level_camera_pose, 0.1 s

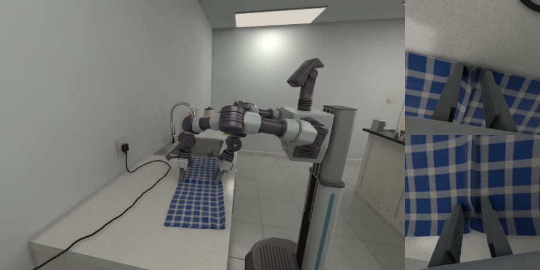R 68 473 831, -38 92 -5, -12 0 99, 27. L -107 475 849, -15 99 1, 6 0 100, 28. Camera 1387, 0 26 97, 100 -1 0
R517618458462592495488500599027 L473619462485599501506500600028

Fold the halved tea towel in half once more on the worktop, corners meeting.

R517621458463593495488500599019 L473622462486599500506501600021
